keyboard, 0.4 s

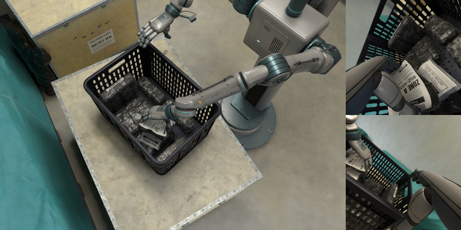R -55 947 790, -27 94 -23, -68 -35 -64, 93, tips 15 -33 108, 21 125 104, 4 127 108, -12 127 104, -30 120 82. L -51 1097 474, -17 95 -28, 86 0 -51, 93, tips 17 10 122, 21 -105 118, 4 -106 123, -12 -111 116, -28 -98 100. Camera 1256, 2 90 43, 100 -2 0

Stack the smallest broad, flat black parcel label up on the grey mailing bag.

R> thumb 0 11 5 index 0 -15 9 middle 0 -14 9 ring 0 -14 9 little 0 -12 9 L> a1 f30 x7
